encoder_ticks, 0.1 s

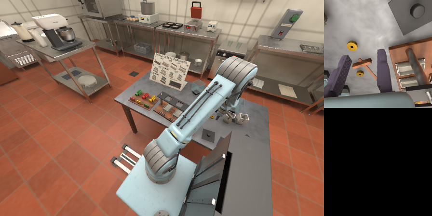R joints 113 44 3 103 -14 38 -106, -129 -484 127, 0 0 -100, 20 98 0, 46. Torso joints 534. Base. Camera -20 119 778, 34 -55 -76, -85 -52 0
3336,2552,2080,3217,1893,2483,840,46,534,0,0,2048

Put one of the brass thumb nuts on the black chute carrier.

3301,2624,2070,3138,1900,2491,879,46,534,0,0,2048
